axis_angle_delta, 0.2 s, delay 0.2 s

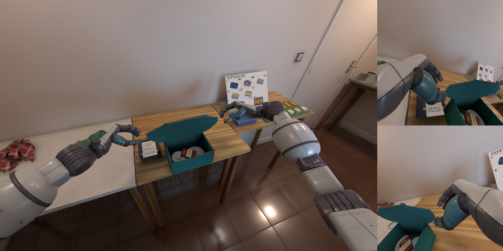R 774 -297 202, -7 84 -54, 97 18 16, 35, tips 21 30 153, 30 85 154, 6 86 154. L 662 175 207, 31 -80 -52, -95 -26 -17, 34, tips 21 -31 153, 30 -85 155, 6 -85 155. Base. Head -7 39. Camera 139 -10 680, 77 -9 -63, -12 -99 0

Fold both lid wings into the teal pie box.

right position: -0.4 3.3 -0.5; rotation: 0.05 0.99 0.10 0.3; gripper: 2.6; thumb: 0.0 0.5 0.0; index: 0.0 -0.3 0.0; middle: 0.0 -0.3 0.0
left position: 1.0 -3.1 -0.6; gripper: 2.6; thumb: 0.0 -0.5 -0.1; index: 0.0 0.5 -0.1; middle: 0.0 0.3 -0.1
base: 0.0 0.0 0.0
